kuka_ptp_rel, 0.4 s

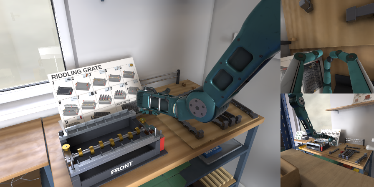R joints -31 18 59 -74 -50 -90, 576 134 44, 47 -18 -87, -81 31 -50, 21, tips 0 -24 152, 14 8 149, -14 8 149. Torso joints 780. Base. Camera -205 324 562, 87 -15 -46, -18 -98 -1

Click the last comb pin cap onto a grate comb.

PTP_REL {A1 6.13, A2 7.93, A3 0.99, A4 29.04, A5 -10.16, A6 -22.76}
GRIP(7.0)
SET_index({index_x 3.8, index_y 2.5, index_z 2.7})
SET_middle({middle_x -4.2, middle_y 2.6, middle_z 3.6})
